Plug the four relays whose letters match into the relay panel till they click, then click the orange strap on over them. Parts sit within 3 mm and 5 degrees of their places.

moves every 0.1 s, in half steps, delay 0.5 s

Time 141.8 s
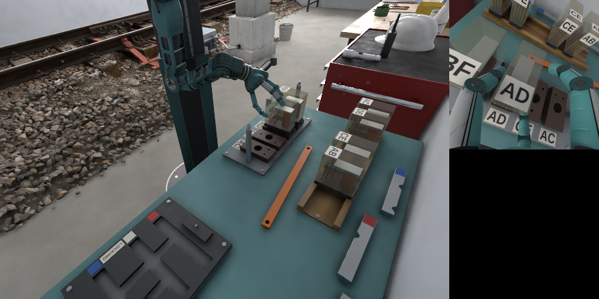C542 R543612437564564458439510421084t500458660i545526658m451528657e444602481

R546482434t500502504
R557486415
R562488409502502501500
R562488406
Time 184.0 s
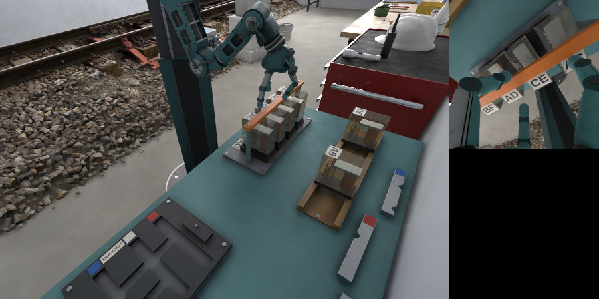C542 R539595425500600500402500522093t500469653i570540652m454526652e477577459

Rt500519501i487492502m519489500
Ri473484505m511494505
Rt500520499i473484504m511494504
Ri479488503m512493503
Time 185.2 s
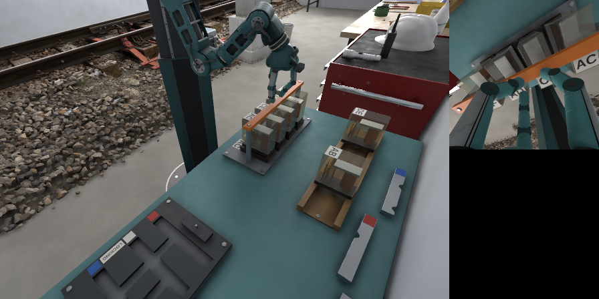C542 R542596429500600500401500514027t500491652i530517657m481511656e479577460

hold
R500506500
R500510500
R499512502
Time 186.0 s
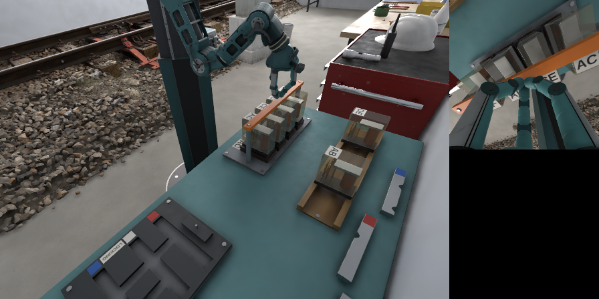C542 R542597429500600500401500514002t500491652i508505653m492505653e478577460

R500514500
R500514500
R500518500m502499499
R500520500i498499499m503498499
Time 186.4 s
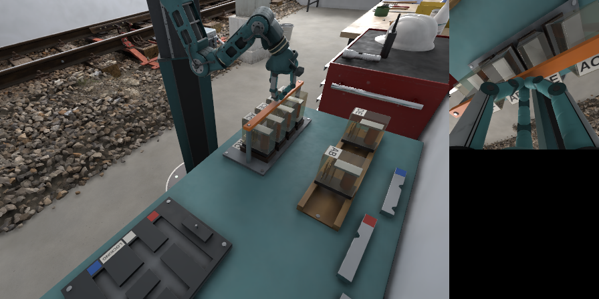C542 R542599429500600500401500514002t500491652i508505653m492505653e477577460

R500524500i497498499m504498499
R500526500m505497499
R500528500i496498500m506497500
R500532500t500501501
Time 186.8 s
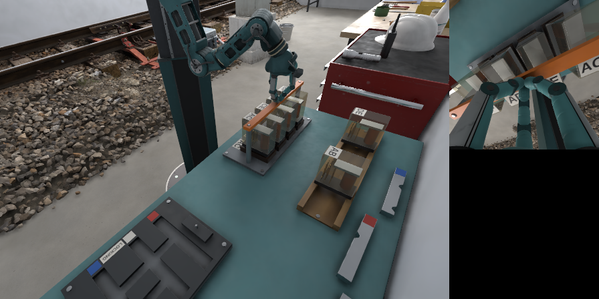C542 R542600429501600499401501514001t500491652i508505653m492505652e477578461

R500534500
R501536498i500500499m499500500
R501540498t500500499m499501499
R501544498t500500498m498501498
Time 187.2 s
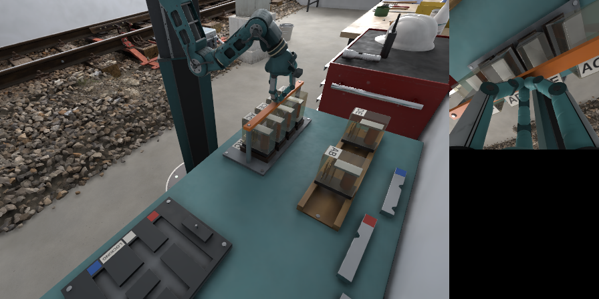C542 R542600429501600499401501514001t500491652i508505652m492504652e476578461

R500544500502500504500m498501499
R506502495502500501500t500499500m498501501 B500500500
Rt500499502i498499503m499501503
Rt500500502i499500502m501499502
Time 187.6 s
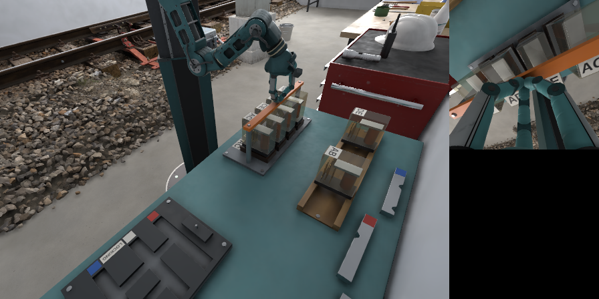C542 R542600429502600499401502514000t500492653i507504653m493504653e476578461

Rt500501501
R499506502m504498500
Ri501500500m504497500
R500500500m502499500
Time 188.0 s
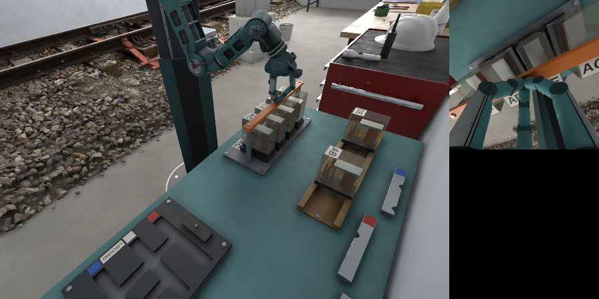C542 R542600429502600499401502513002t500491651i508505652m491505651e476578461

R500484497t500500499m499500500
R498458493t500499500m498501500
R493428487t500495500i504502499m495503499
R484414478494500498500t500490500i508505499m491505499
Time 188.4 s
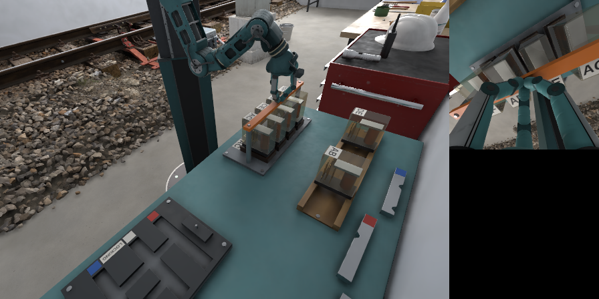C542 R543600429502600499401502514001t500491653i507504653m493504653e477578461

R474418462483498492500t500486500i513507500m487508500
R465434450475496486500t500484499i516509500m484509500
R461452445468496483500t500483499i517510500m483510500
R461468442466498482500t500482500i517510500m483510500
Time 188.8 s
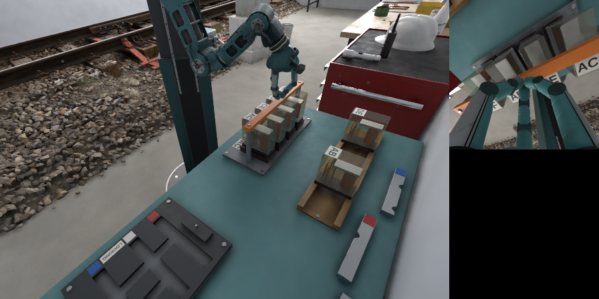C542 R542595428501600499401501514002t500490653i508505653m492505653e478577460

R461476440465498480500t500482500i517510500m483510500
R459480436465496480500t500482500i517510500m483510500
R455482430465496480500t500486500i513508500
R452486425466496482500
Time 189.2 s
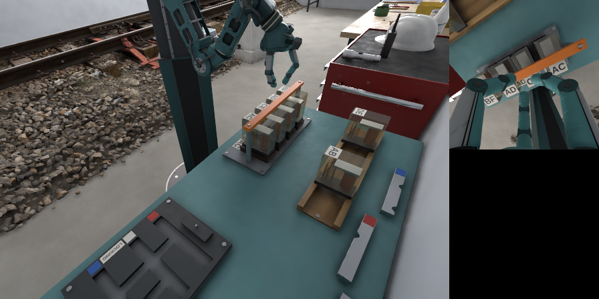C542 R537579419509599487401510511034t500474652i521512652m478513653e481575455

R447488421468498483500
R446490423471498485500
R450494431479498489500
R460498447488498493500
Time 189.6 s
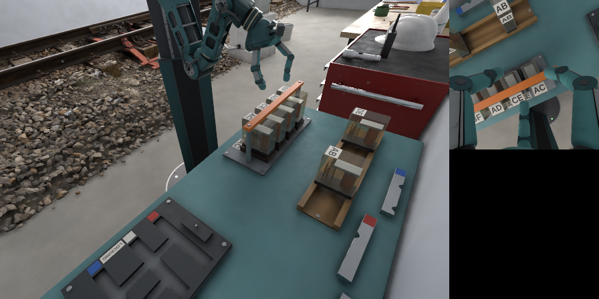C542 R529574406522590463403526505079t500452652i541524652m459524653e472578457

R474500462492500497500
R484500478
hold
hold
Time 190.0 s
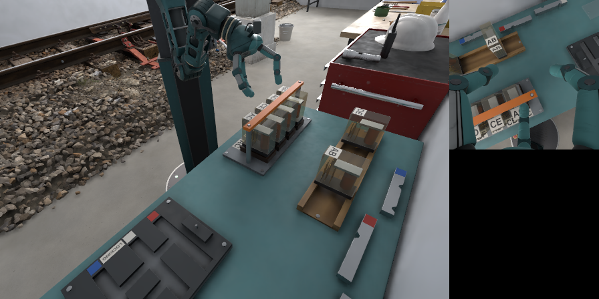C542 R518571390533577446407537496090t500447652i546527652m454526653e461581460

hold
R500500500
hold
hold
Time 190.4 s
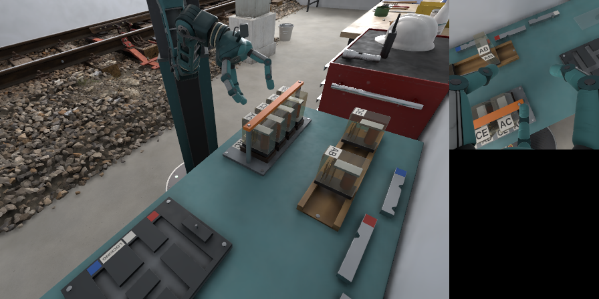C542 R513571383535574442408538494090t500447652i547527652m454527653e459581459

hold
hold
hold
hold
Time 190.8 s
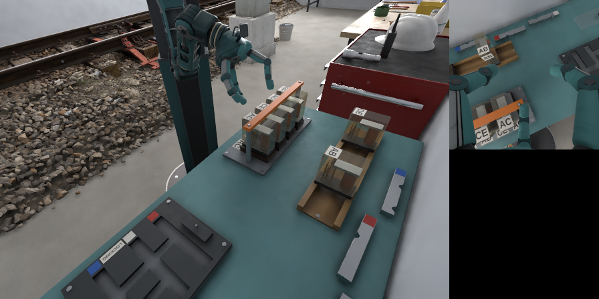C542 R513571383535574442408538494090t500447652i547527652m454527653e459581459

hold
hold
hold
hold
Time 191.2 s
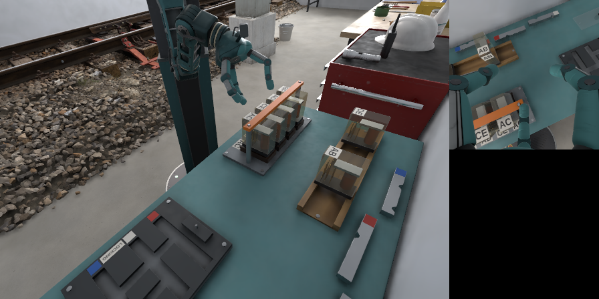C542 R513571383535574442408538494090t500447652i547527652m454527653e459581459

hold
hold
hold
hold
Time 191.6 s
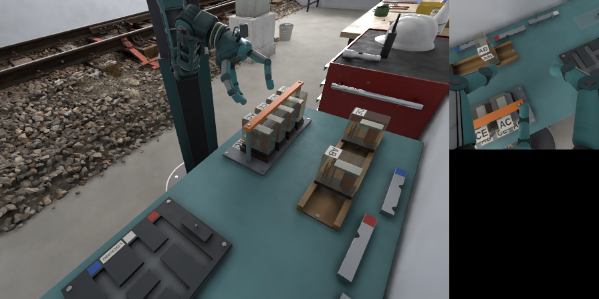C542 R513571383535574442408538494090t500447652i547527652m454527653e459581459

done
